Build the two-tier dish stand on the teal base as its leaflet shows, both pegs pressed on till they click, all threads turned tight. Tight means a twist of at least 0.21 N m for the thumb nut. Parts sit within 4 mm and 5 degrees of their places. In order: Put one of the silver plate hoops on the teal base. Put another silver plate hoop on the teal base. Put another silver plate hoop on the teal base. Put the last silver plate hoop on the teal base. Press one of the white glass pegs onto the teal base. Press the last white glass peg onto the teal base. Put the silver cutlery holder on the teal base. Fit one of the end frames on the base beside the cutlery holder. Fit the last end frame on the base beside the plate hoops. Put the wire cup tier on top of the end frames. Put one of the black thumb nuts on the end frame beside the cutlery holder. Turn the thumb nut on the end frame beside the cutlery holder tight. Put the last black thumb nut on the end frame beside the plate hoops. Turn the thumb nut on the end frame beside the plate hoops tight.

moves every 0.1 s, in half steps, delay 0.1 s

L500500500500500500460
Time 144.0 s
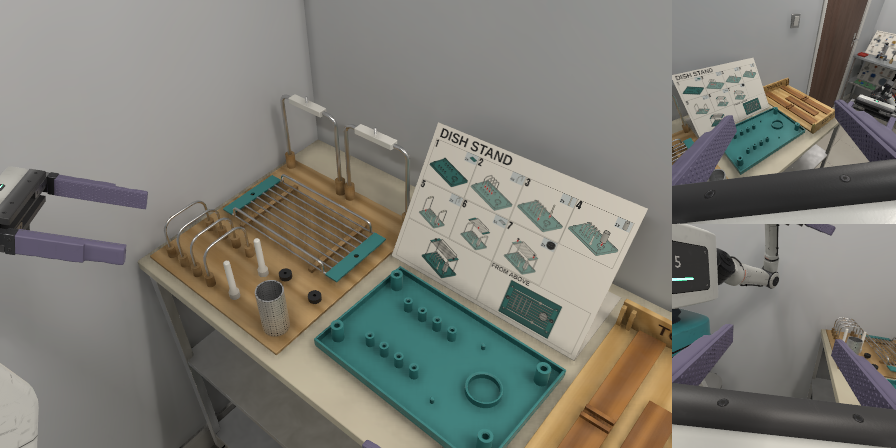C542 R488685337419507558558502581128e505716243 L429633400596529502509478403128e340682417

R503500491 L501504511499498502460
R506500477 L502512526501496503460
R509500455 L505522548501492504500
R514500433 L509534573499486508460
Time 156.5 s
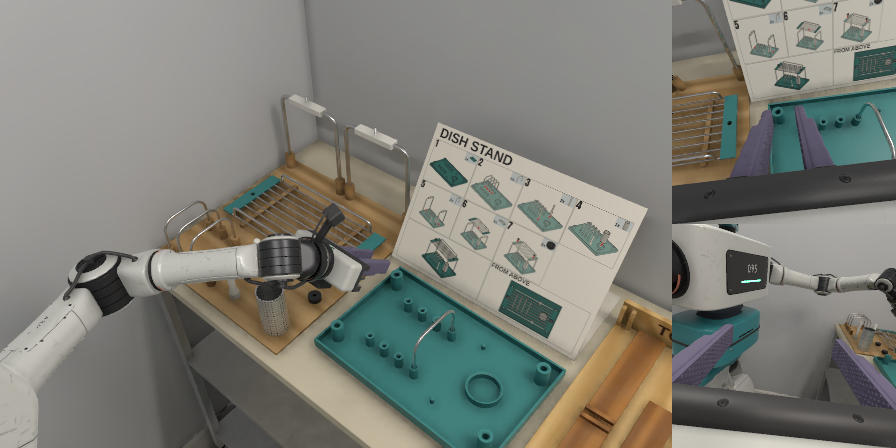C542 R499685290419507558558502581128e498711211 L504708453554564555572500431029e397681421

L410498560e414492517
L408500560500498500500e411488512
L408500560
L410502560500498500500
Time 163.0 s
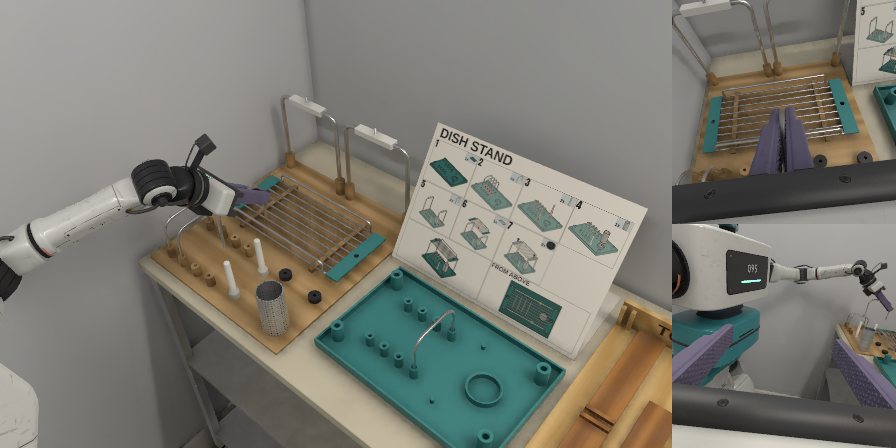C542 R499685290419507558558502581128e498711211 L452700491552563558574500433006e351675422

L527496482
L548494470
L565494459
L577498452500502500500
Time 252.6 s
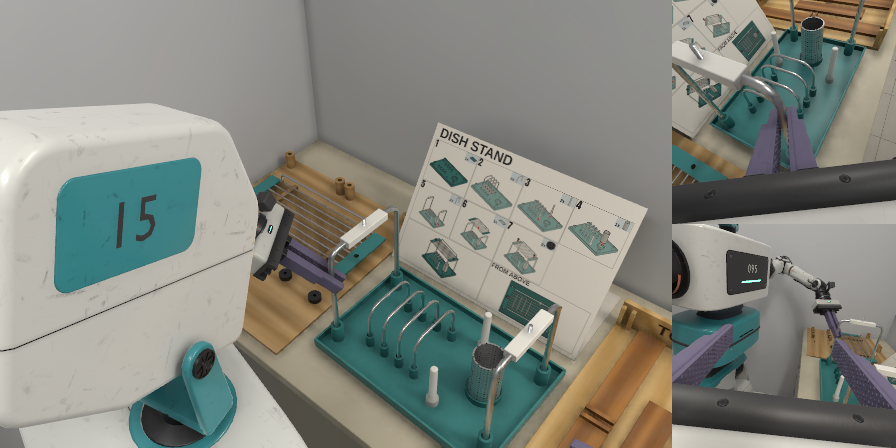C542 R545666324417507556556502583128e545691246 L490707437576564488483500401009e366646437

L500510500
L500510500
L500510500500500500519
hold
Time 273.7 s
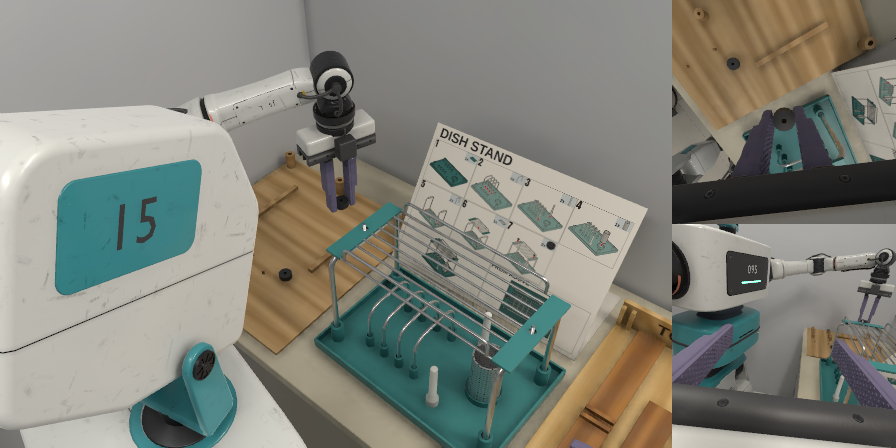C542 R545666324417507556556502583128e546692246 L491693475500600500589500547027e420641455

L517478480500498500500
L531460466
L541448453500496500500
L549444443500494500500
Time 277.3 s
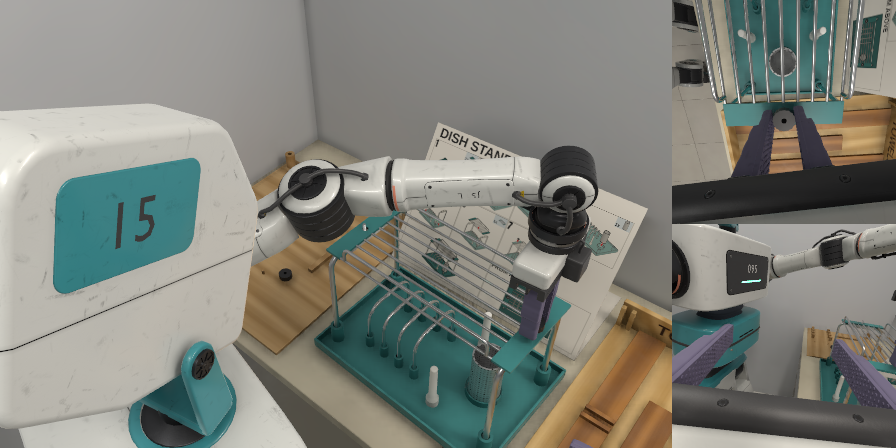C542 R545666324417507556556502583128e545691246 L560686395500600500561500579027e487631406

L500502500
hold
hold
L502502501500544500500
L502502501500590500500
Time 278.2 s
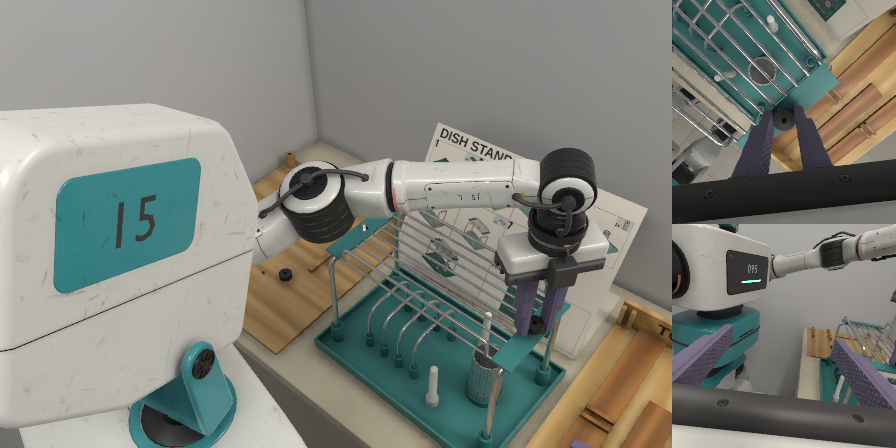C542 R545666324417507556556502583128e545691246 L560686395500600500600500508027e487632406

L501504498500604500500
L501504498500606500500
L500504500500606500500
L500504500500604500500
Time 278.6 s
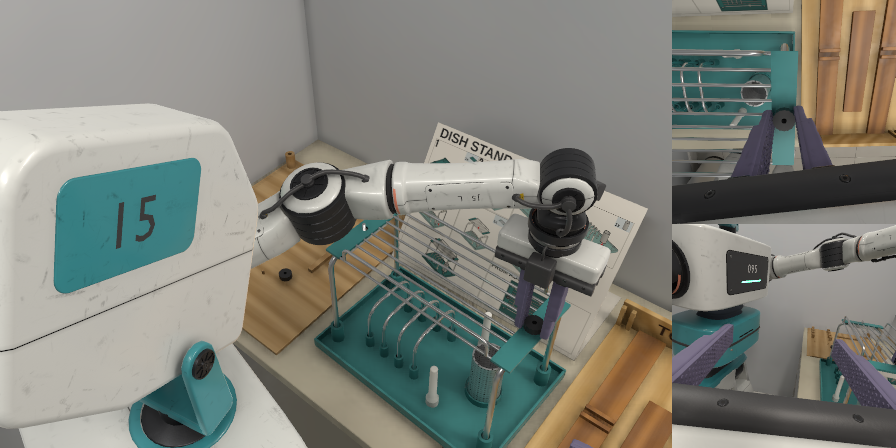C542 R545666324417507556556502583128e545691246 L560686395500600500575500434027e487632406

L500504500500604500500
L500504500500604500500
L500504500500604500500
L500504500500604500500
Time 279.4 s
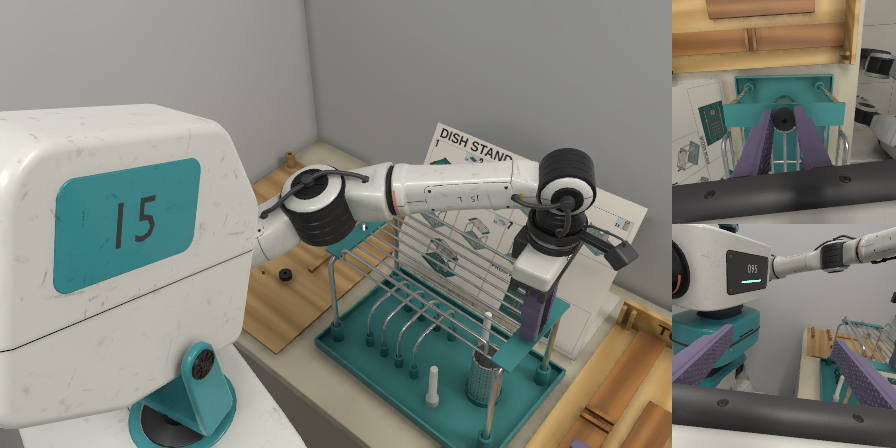C542 R545666324417507556556502583128e545691246 L560686395500600500432500427027e487634407

L500504500500604500500
L502504501500604500500
L502504501500604500500
L501504503500604500500
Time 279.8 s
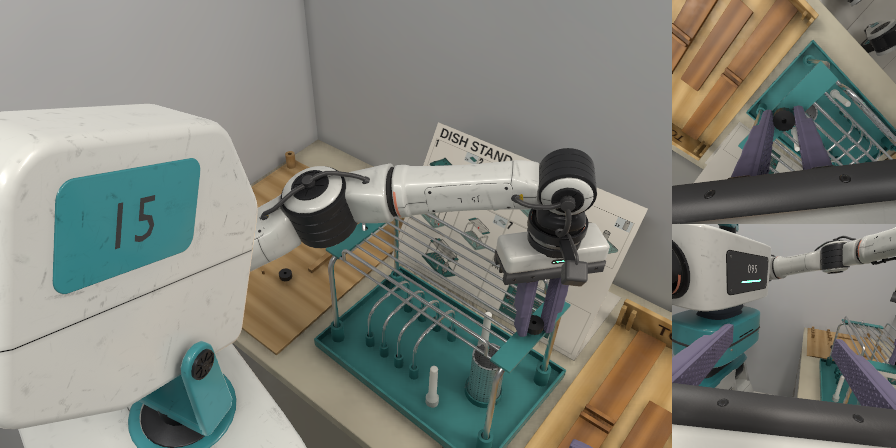C542 R545666324417507556556502583128e545691246 L560686395500600500400500497027e488634407

L501504503500606500500
L502504501500604500500
L502504501500604500500
L502504501500598500510
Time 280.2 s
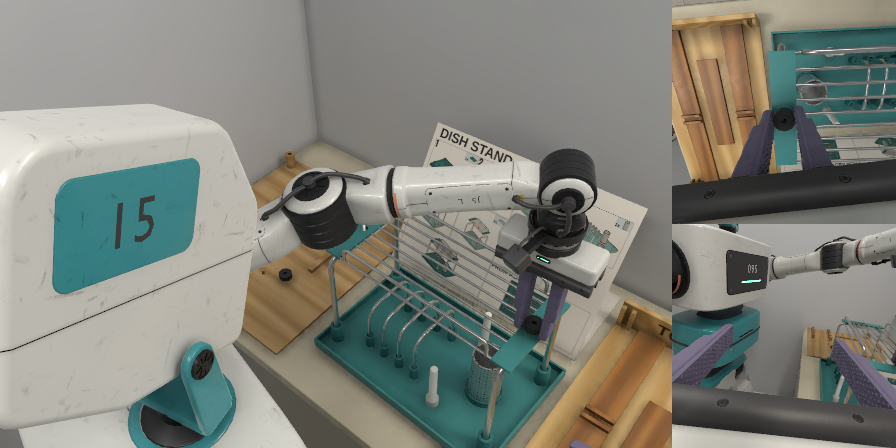C542 R545666324417507556556502583128e545691246 L560686395500600500428500570027e488635406

L502504501500560500508
L502504501500520500500
hold
hold
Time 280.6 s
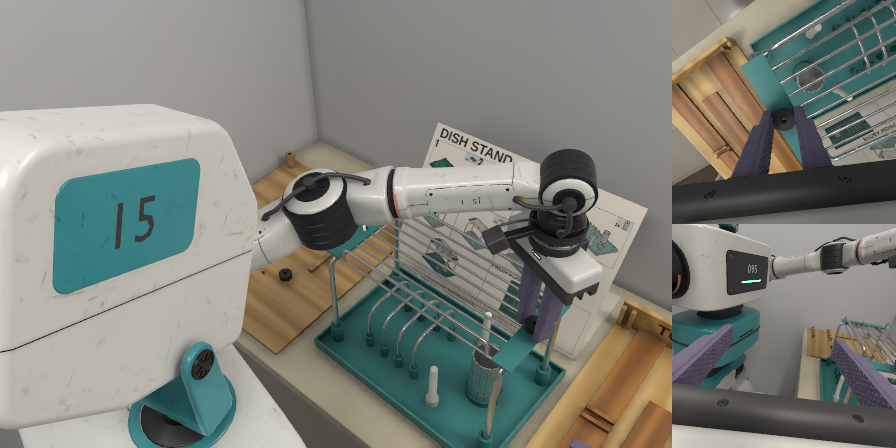C542 R545666324417507556556502583128e545691246 L560687395499600500458500591027e488635406

hold
hold
hold
L500500500500492500500
L500498500501456498500
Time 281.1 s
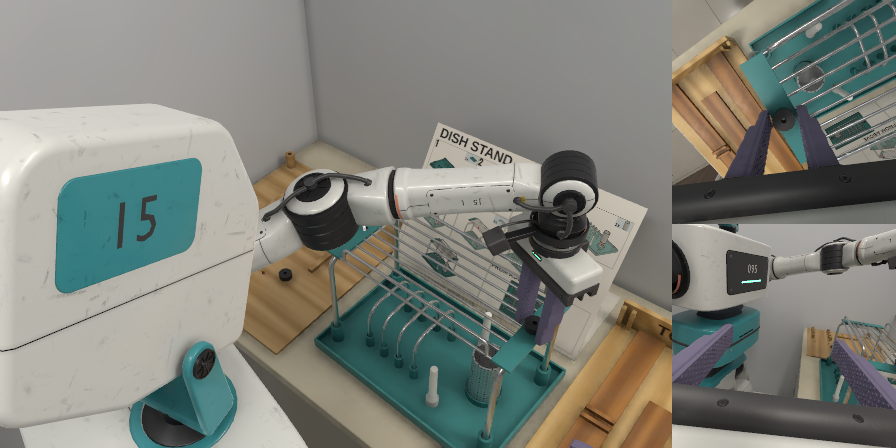C542 R545666324417507556556502583128e545691246 L560687395499600500458500591035e488635406

L500500500501418498500
L499500502498400499500
L500500500498396499500
L500500500500396500500
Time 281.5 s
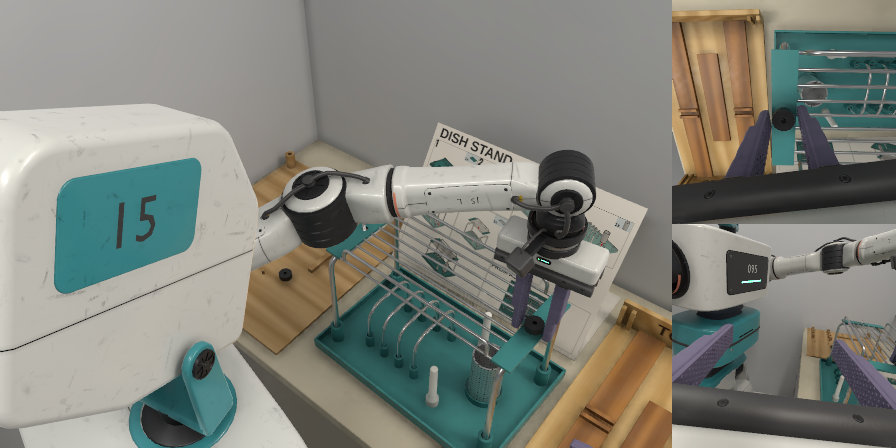C542 R545666324417507556556502583128e545691246 L560687395500600500413500549035e487635407

L500498500500398500500
L500498500500398500500
L499500502500396500500
L500500500500396500500
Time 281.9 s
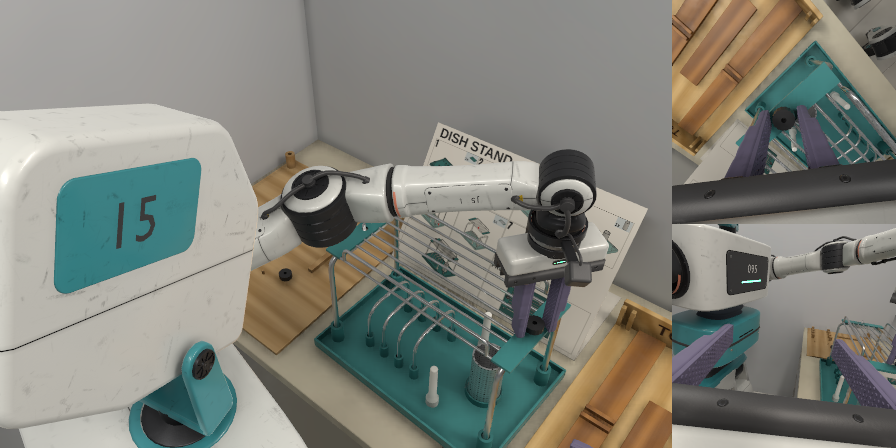C542 R545666324417507556556502583128e545691246 L560687395500600500404500472035e487634407

L500500500500396500500
L500500500500398500500
L500500500500398500500
L500500500500396500500
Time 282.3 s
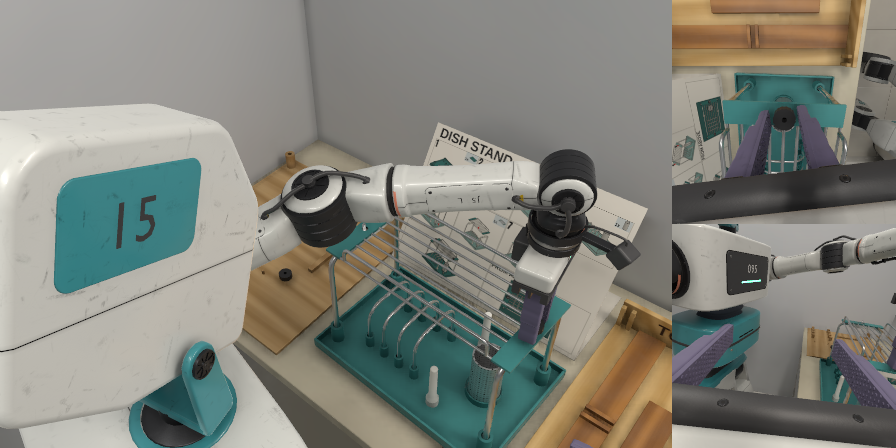C542 R545666324417507556556502583128e545691246 L560687395500600500453500412035e487634407

L500500500500396500500
L500500500500398500500
L500500500500398500500
L500500500500396500500
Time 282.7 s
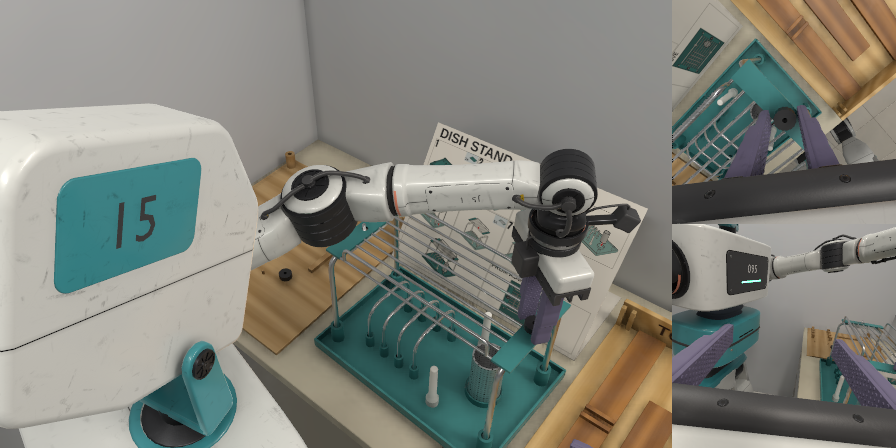C542 R545666324417507556556502583128e545691246 L560687395500600500530500404035e487634406

L500500500500396500500
L499500502500396500500
L499500502500398500500
L500500500500398500500
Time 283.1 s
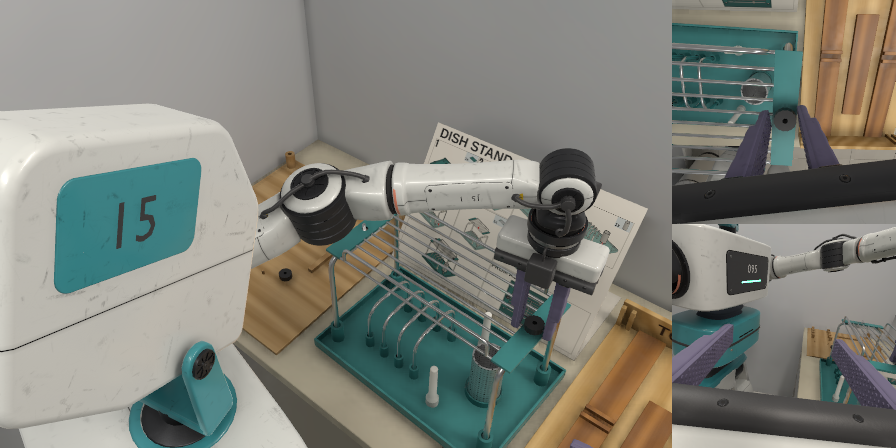C542 R545666324417507556556502583128e545691246 L560687395500600500589500455035e487633407

L501500498502396501500
L500498500502396501500
L500498500500398500500
L499500502500398500500
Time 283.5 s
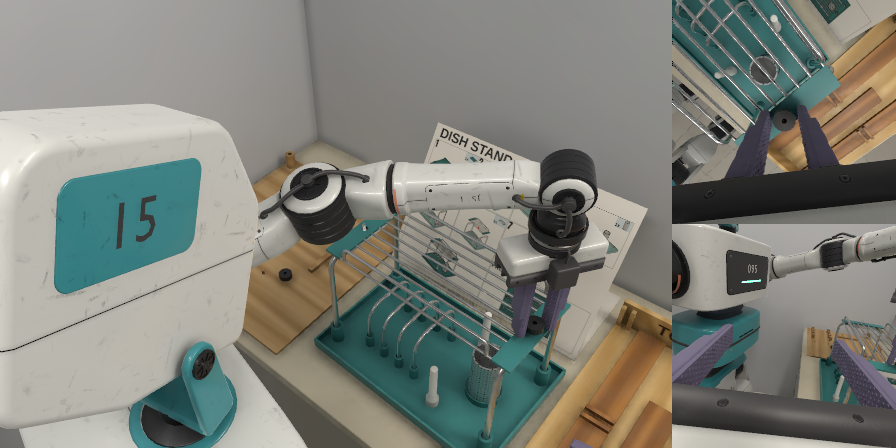C542 R545666324417507556556502583128e545691246 L560687395500600500595500532035e487632406

L500500500500404500500
L500500500500440500500
L498500499500480500500
hold
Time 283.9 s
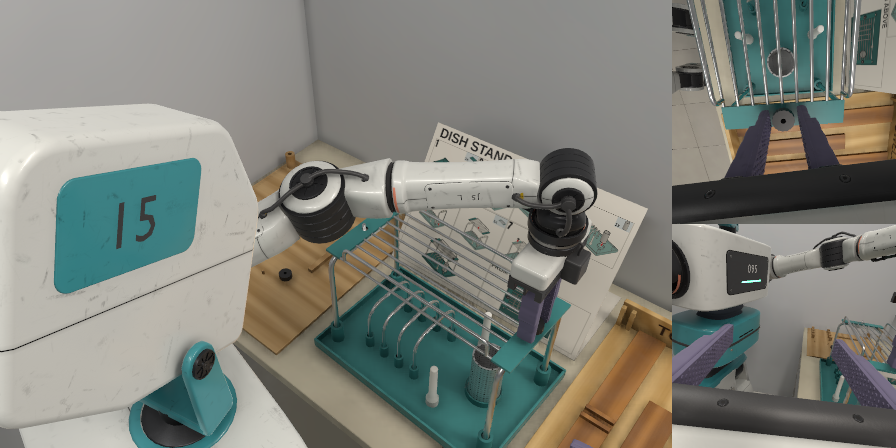C542 R545666324417507556556502583128e545691246 L560687395500600500563500577035e487632406

L500500500500500500465
hold
hold
hold
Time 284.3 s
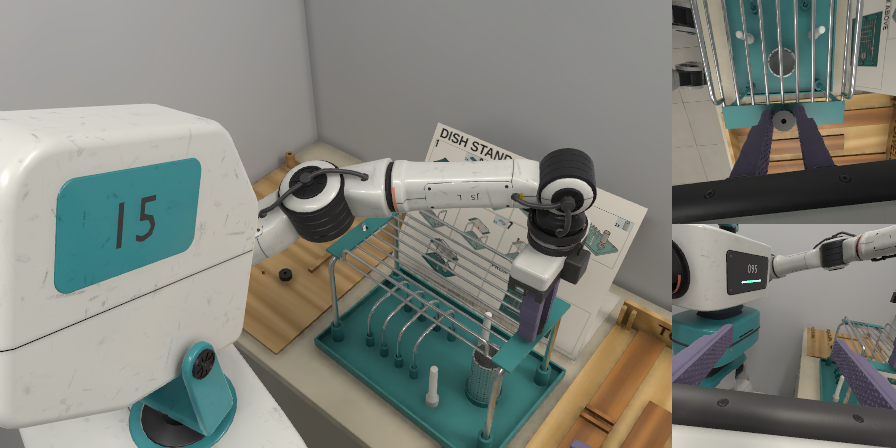C542 R545666324417507556556502583128e545691246 L560687395500600500563500578027e487632407

hold
hold
L500502500500544500500
L500502500500590500500
L500502500500602500500
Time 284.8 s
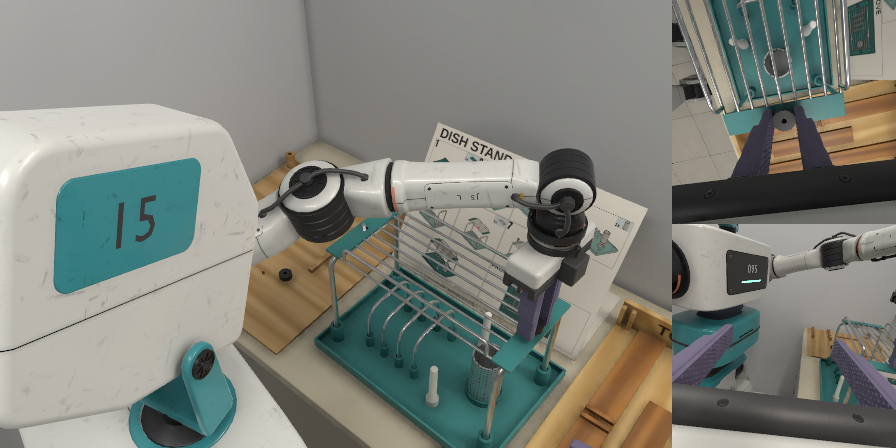C542 R545666324417507556556502583128e545691246 L560687395500600500579500561027e487632407

L500502500500602500500
L500502500500604500500
L500502500500604500500
L500502500500604500500
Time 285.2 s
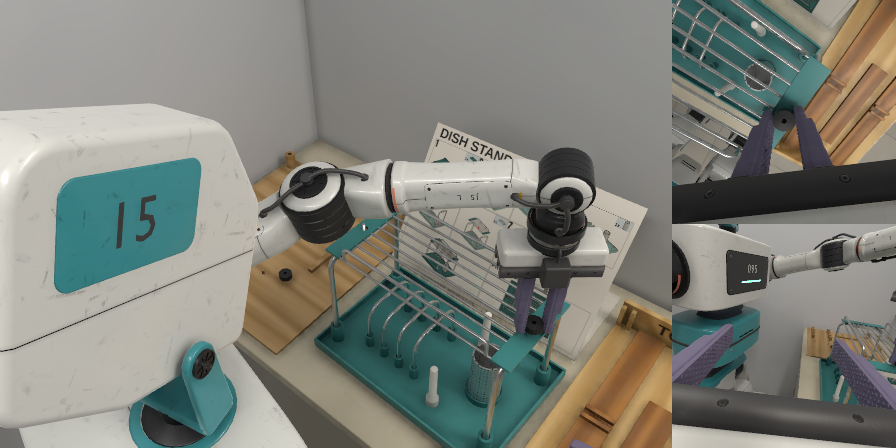C542 R545666324417507556556502583128e545691246 L560687396500600500599500486027e487633407

L500502500502604501500
L501502498502604501500
L498502499500604500500
L498502499500602500500
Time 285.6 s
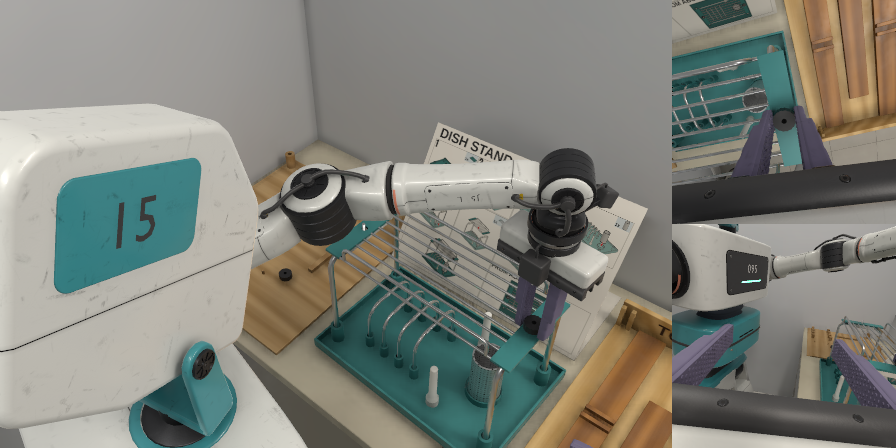C542 R545666324417507556556502583128e545691246 L560687395500600500559500419027e487633407

L500502500500602500500
L500502500502604501500
L500502500502604501500
L499502502502604501500
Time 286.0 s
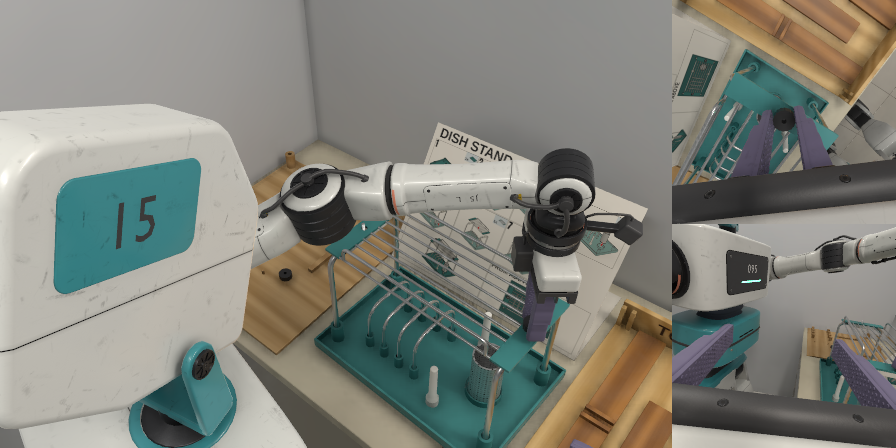C542 R545666324417507556556502583128e545691246 L560687395500600500484500401027e487634407

L499502502502604501500
L499502502500602500500
L499502502500602500500
L501502503502604501500
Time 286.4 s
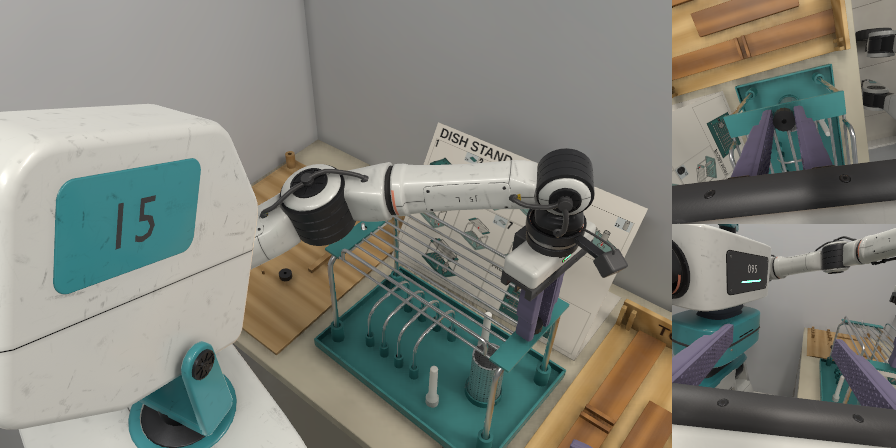C542 R545666324417507556556502583128e545691246 L560687395501600500418500442027e487634408

L502502501502604501500
L501502503500602500500
L501502503500602500500
L501502503500604500500
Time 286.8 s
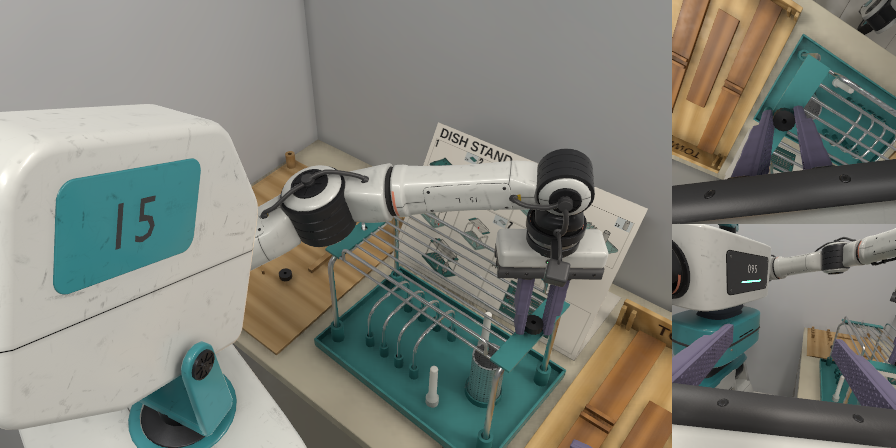C542 R545666324417507556556502583128e545691246 L560687395501600500402501518027e487635408

L501502503502604501500
L501502503502602501500
L501502503500596500510
L501502503500560500508
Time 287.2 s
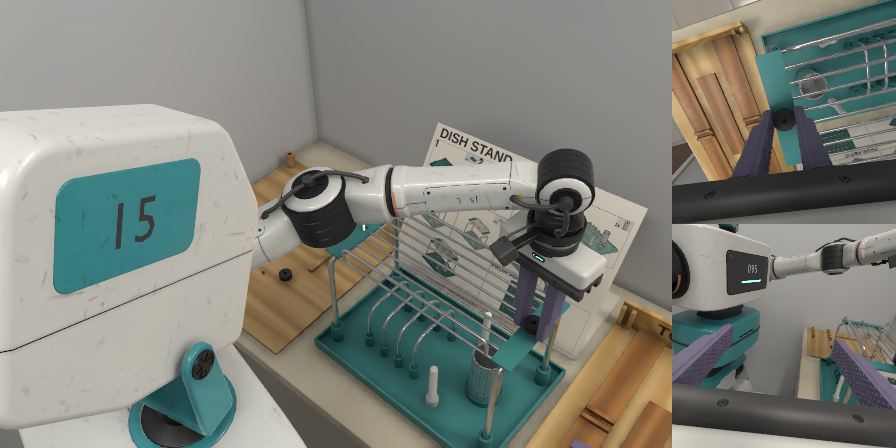C542 R545666324417507556556502583128e545691246 L560687395500600500443500582027e487635408

hold
hold
hold
hold
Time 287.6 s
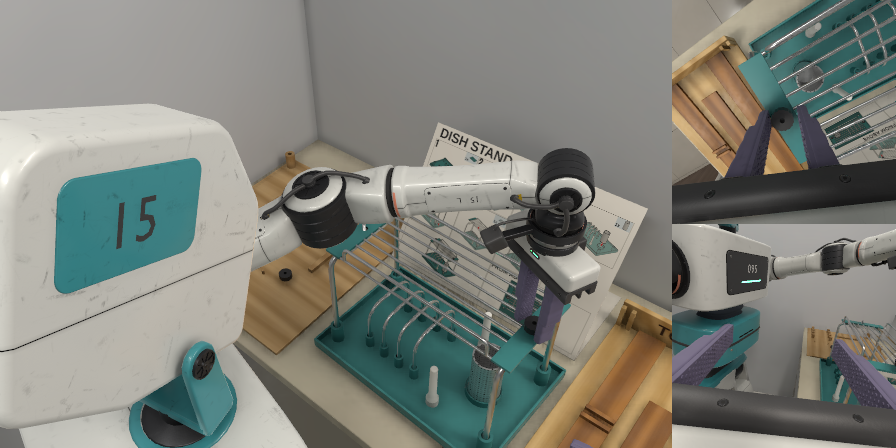C542 R545666324417507556556502583128e545691246 L560687396500600500458500591035e487635408

L501500498500494500500
L501500498500456500500
L500500500500416500500
L500500500500400500500
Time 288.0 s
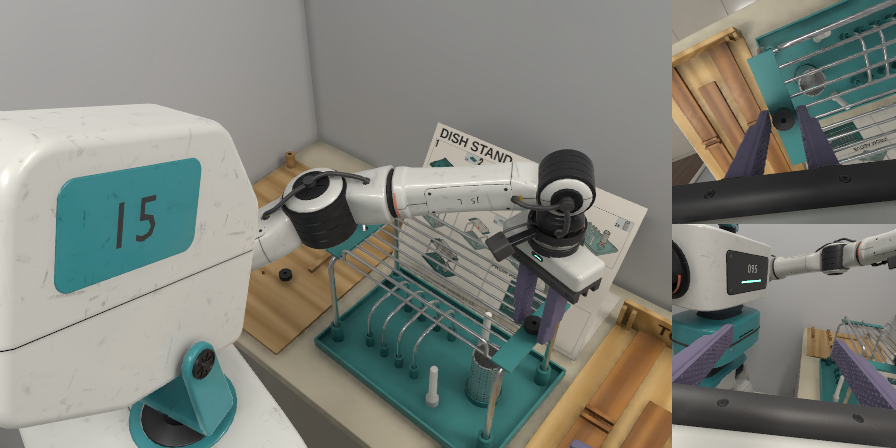C542 R545666324417507556556502583128e545691246 L560687395500600500438500579035e488635407

L500500500500398500500
L500500500500396500500
L500498500500396500500
L500498500500398500500
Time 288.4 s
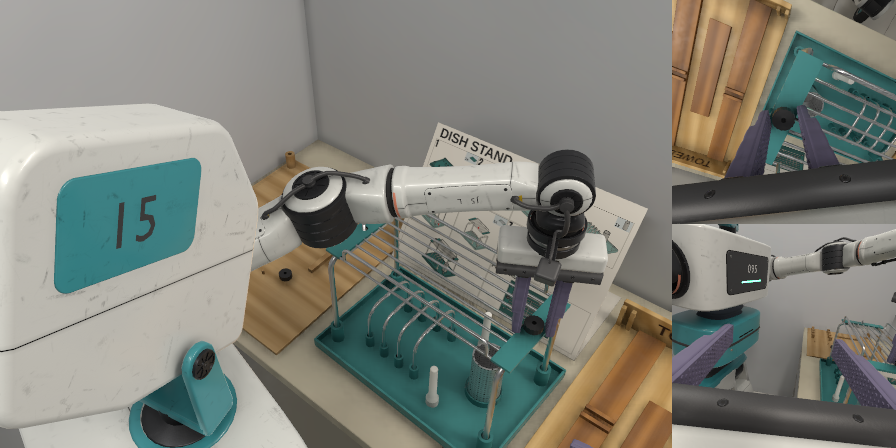C542 R545666324417507556556502583128e545691246 L560687395500600500401500511035e487635407

L500500500500398500500
L500500500500396500500
L500500500500396500500
L500500500500396500500
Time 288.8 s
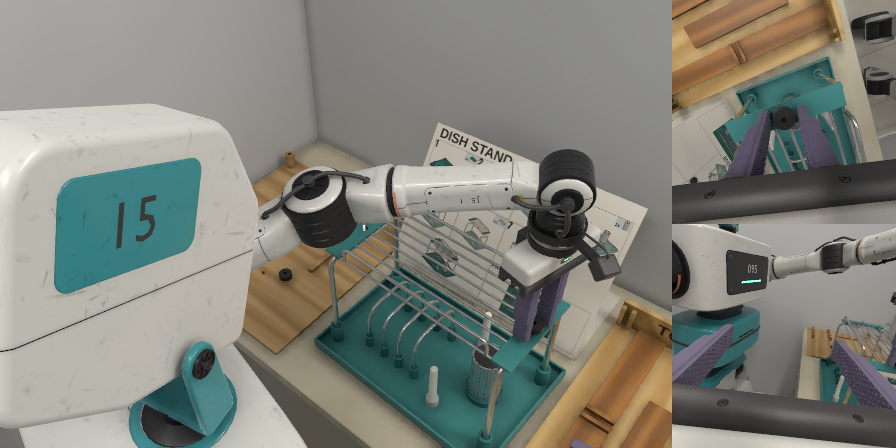C542 R545666324417507556556502583128e545691246 L560687395500600500422500437035e487635407

L500500500500398500500
L500500500500398500500
L500500500500396500500
L500500500500396500500
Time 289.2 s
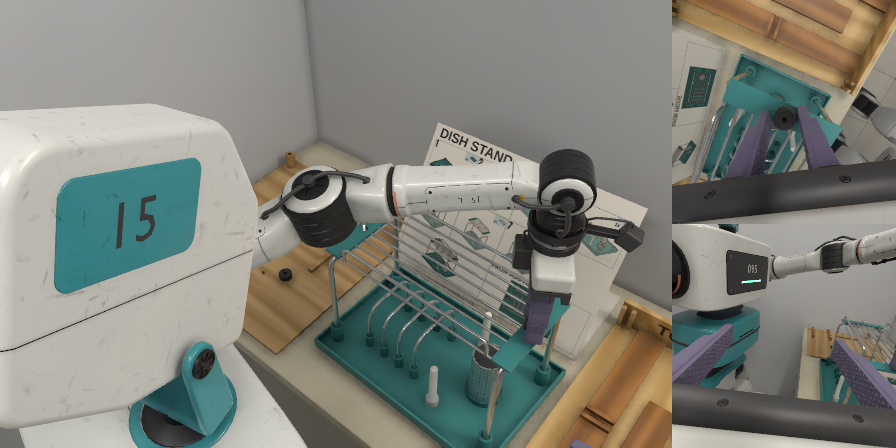C542 R545666324417507556556502583128e545691246 L560687395500600500490500400035e487634407

L500500500500398500500
L500500500502398501500
L500500500502396501500
L500500500500396500500
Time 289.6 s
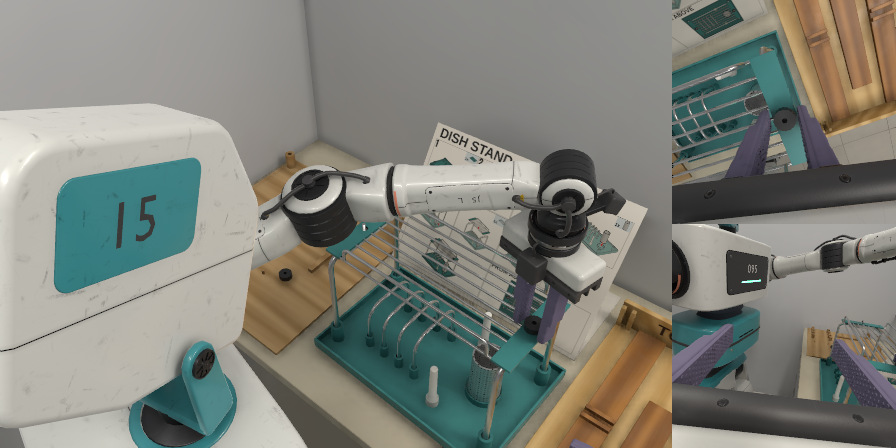C542 R545666324417507556556502583128e545691246 L560687395499600500564501423035e487634407

L500500500500396500500e496490501
L500500500500398500500
L500500500500398500500
L500500500500396500500
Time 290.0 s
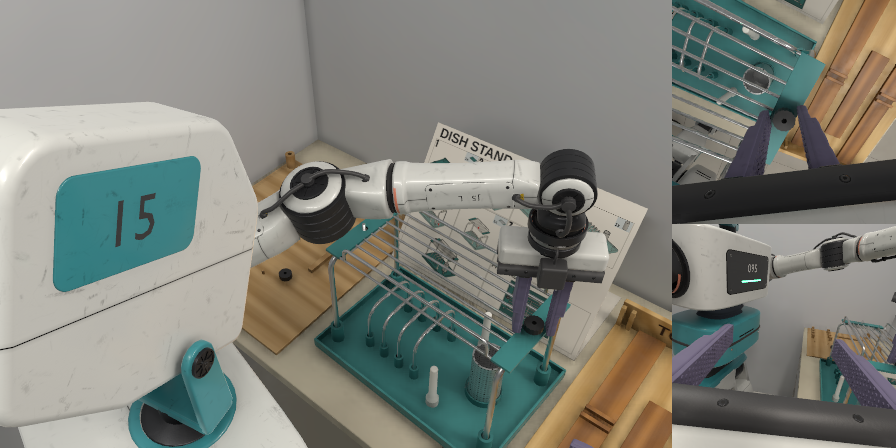C542 R545666324417507556556502583128e545691246 L560687395500600500600500492035e487632406

L500500500500396500500
L500500500500398500500
L500500500500404500500
L500500500500440500500
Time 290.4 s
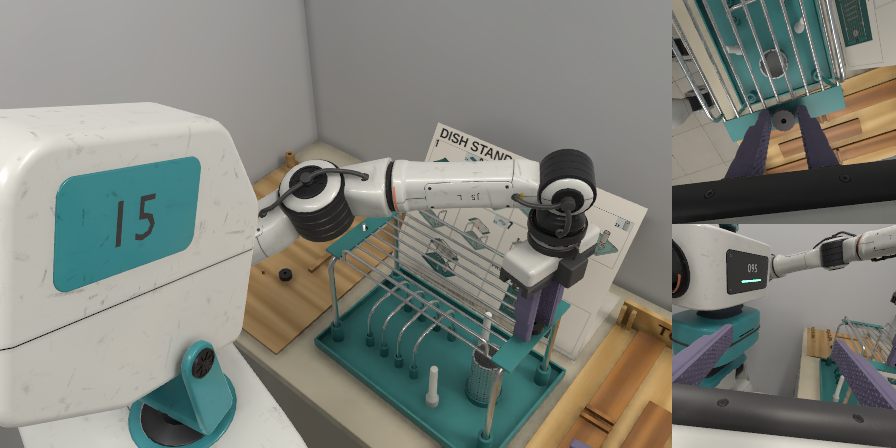C542 R545666324417507556556502583128e545691246 L560687395500600500576500565035e487631407

hold
L500500500500498500500
L500500500500500500465
hold
hold
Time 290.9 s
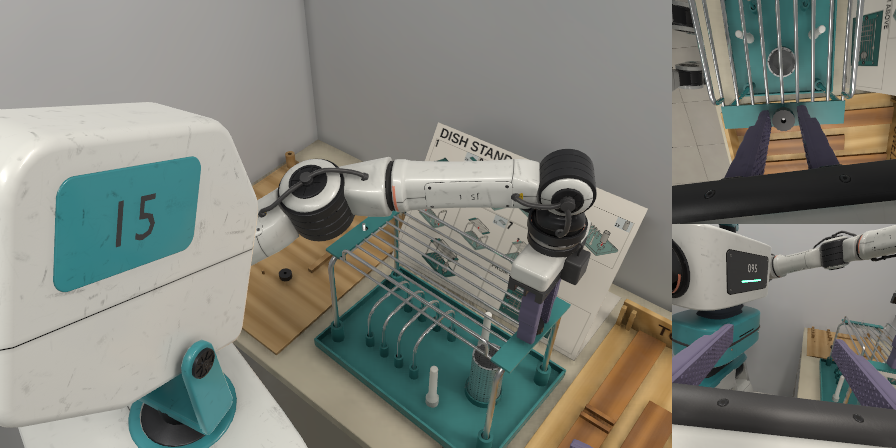C542 R545666324417507556556502583128e545691246 L560687395500600500563500578035e487631407

hold
hold
hold
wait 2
L499500502500544500500
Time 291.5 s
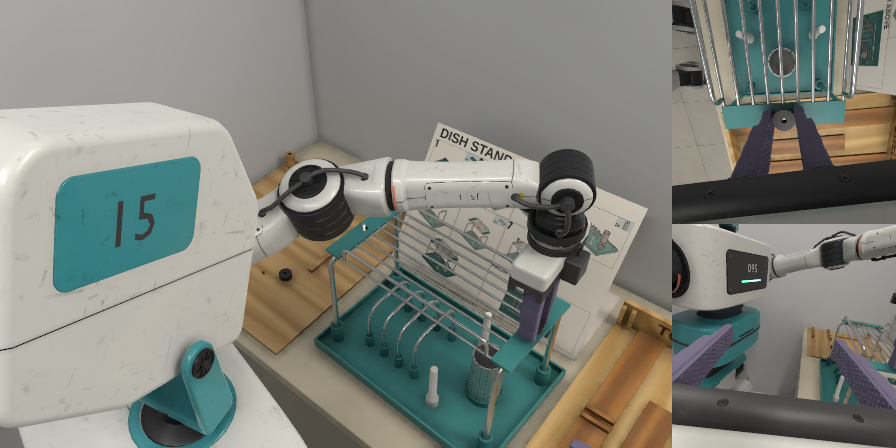C542 R545666324417507556556502583128e545691246 L560687395500600500563500578027e487631407

L499500502500588500500
L500500500500602500500
L500500500500604500500
L500500500500604500500
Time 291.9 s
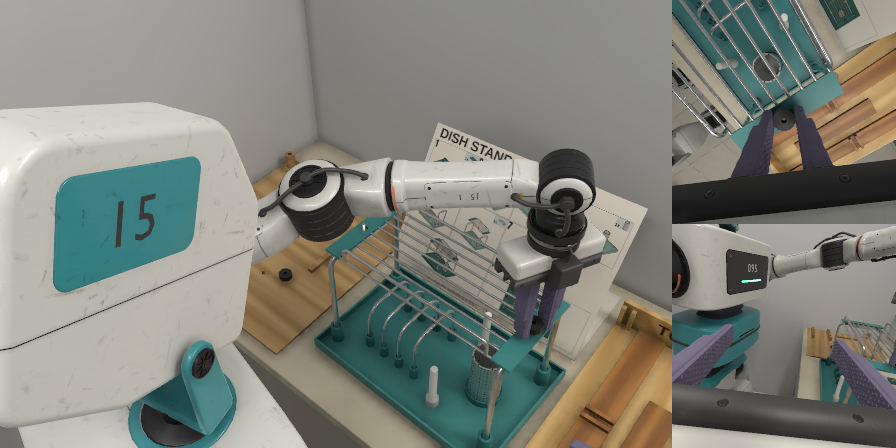C542 R545666324417507556556502583128e545691246 L560687395500600500597500525027e487632407

L500500500500604500500
L500502500500604500500
L500502500500602500500
L500502500500602500500
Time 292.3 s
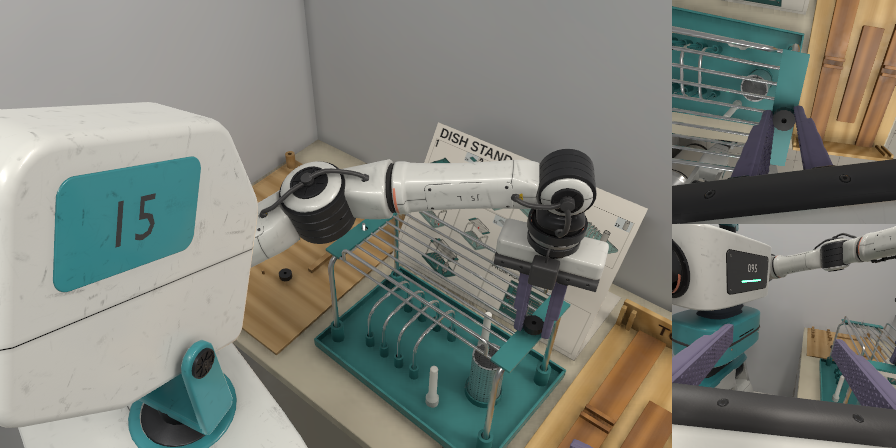C542 R545666324417507556556502583128e545691246 L560687395500600500586500448027e487633407

L500502500500604500500
L500502500500604500500
L500502500500604500500
L500502500500604500500
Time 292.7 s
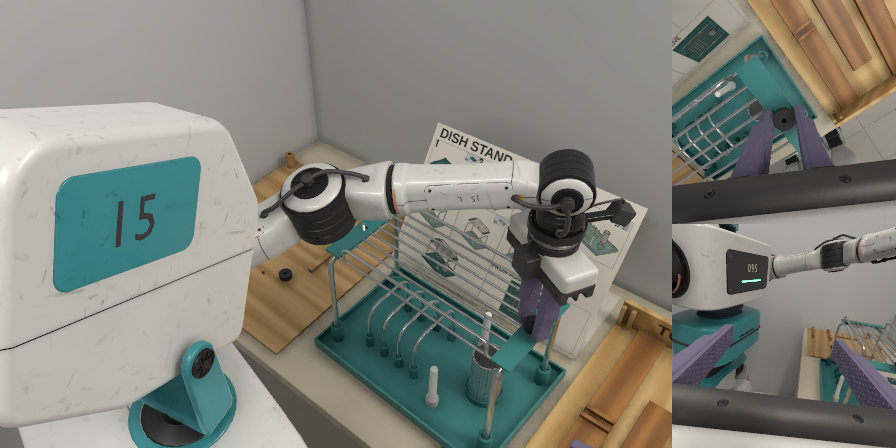C542 R545666324417507556556502583128e545691246 L560687395500600500523500403027e487633407

L500502500500602500500
L500502500500602500500
L500502500500604500500
L500502500500604500500
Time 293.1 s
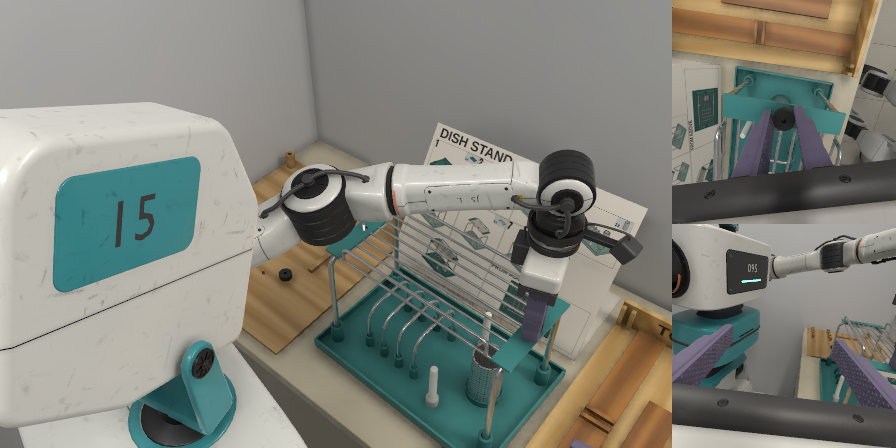C542 R545666324417507556556502583128e545691246 L560687395500600500447500415027e487634407

L499502502500604500500
L499502502500604500500
L500502500500602500500
L500502500500602500500
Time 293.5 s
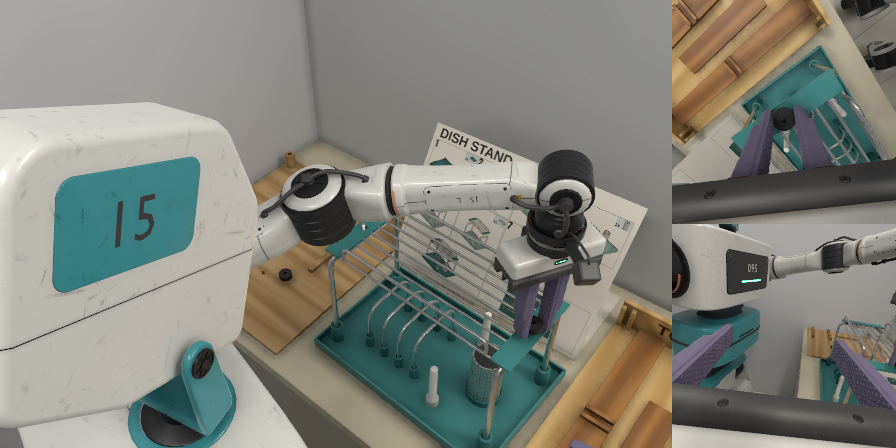C542 R545666324417507556556502583128e545691246 L560687395500600500402500479027e487634408

L502502501500604500500
L502502501500604500500
L500502500500604500500
L499502502500604500500
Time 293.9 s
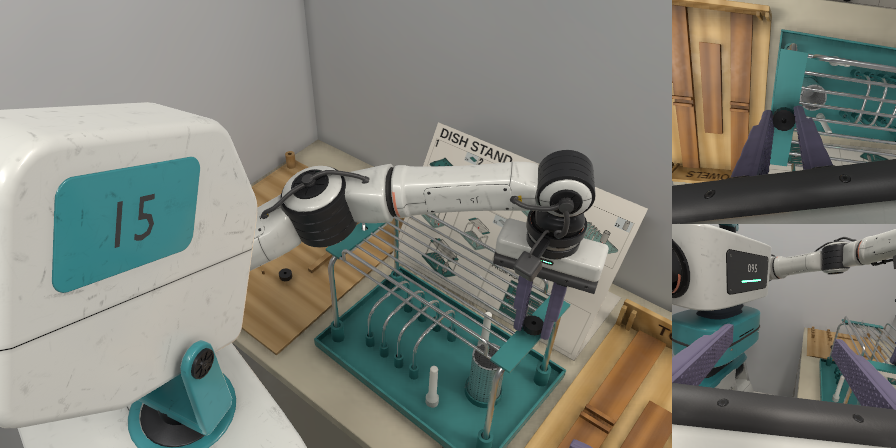C542 R545666324417507556556502583128e545691246 L560687395500600500416500555027e487635408

L499502502500596500510
L502502501500558500508
hold
L502502501500502500500
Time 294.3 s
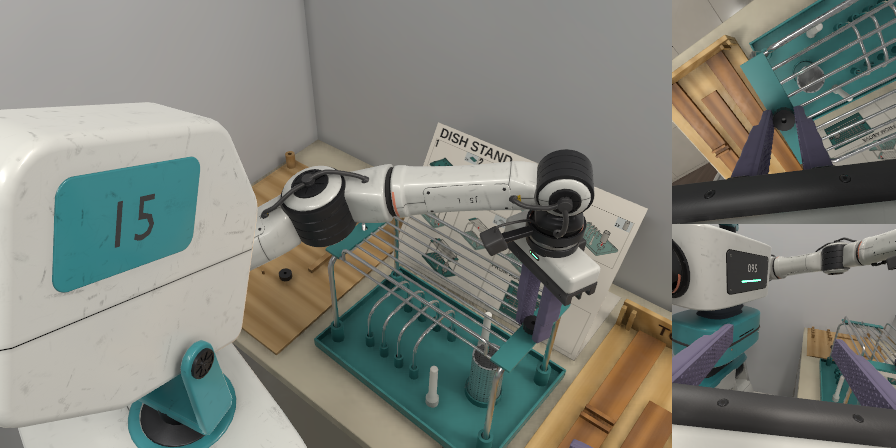C542 R545666324417507556556502583128e545691246 L560687395500600500458500591035e487635408

L500500500500494500500
L498498499500456500500
L500498500500416500500
L500500500500400500500
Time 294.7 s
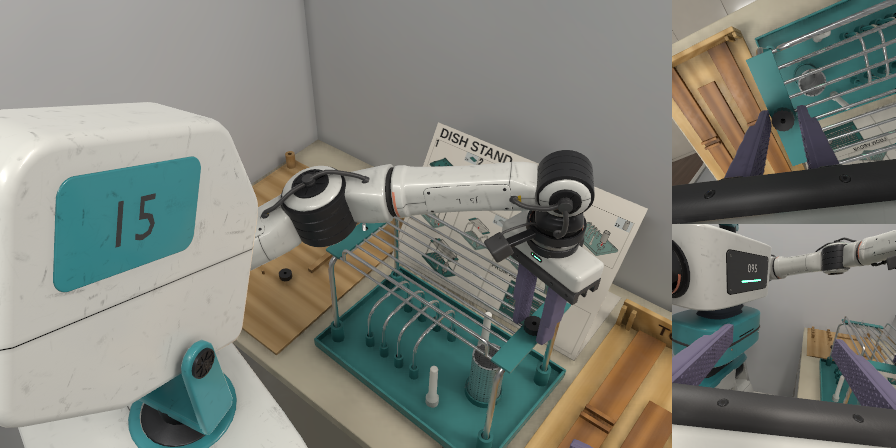C542 R545666324417507556556502583128e545691246 L560687395500600500438500579035e487635408

L500500500500398500500
L500500500500396500500
L500500500500396500500
L500500500500396500500
